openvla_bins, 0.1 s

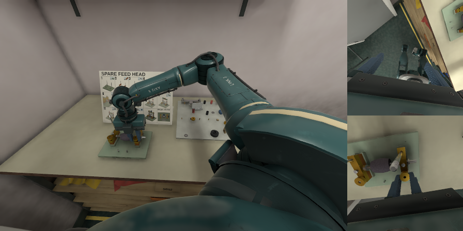R -171 101 518, -1 77 63, 100 -2 3, 23. L -316 127 107, 0 77 64, 74 -43 51, 110. Base. Head -42 40. Camera 1330, 0 -77 -64

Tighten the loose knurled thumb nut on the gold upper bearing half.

127 128 128 128 160 155 0 128 128 128 128 128 128 255 128 128 128 128 128
